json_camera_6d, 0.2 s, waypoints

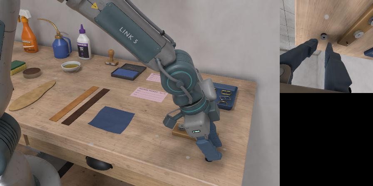R 193 135 676, 46 72 52, 21 -65 73, 27. Camera 493, -1 -87 -49
{"arm": {"position": [0.193, 0.135, 0.676], "rotation": [-0.861, 0.225, 0.455, 0.213, -0.654, 0.726], "gripper": 0.027}}

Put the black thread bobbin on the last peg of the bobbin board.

{"arm": {"position": [0.193, 0.135, 0.677], "rotation": [-0.860, 0.227, 0.457, 0.214, -0.653, 0.727], "gripper": 0.027}}
